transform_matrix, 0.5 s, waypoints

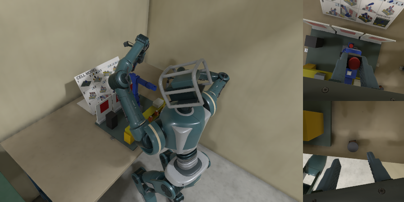R 319 -294 119, 0 0 -100, 56 -83 -1, 52. L 468 23 389, 30 9 -95, 25 -97 -1, 23. Base. Camera -382 635 1029, 55 -52 -65, -63 -77 9
right matrix: 0.827 0.563 -0.004 0.319 0.563 -0.827 0.004 -0.294 -0.001 -0.005 -1.000 0.119; gripper: 0.052
left matrix: 0.919 0.250 0.303 0.468 0.234 -0.968 0.088 0.023 0.316 -0.009 -0.949 0.389; gripper: 0.023
base: 0.000 0.000 0.000

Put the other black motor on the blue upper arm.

left matrix: 0.919 0.250 0.306 0.469 0.240 -0.968 0.070 0.023 0.314 0.009 -0.949 0.377; gripper: 0.019
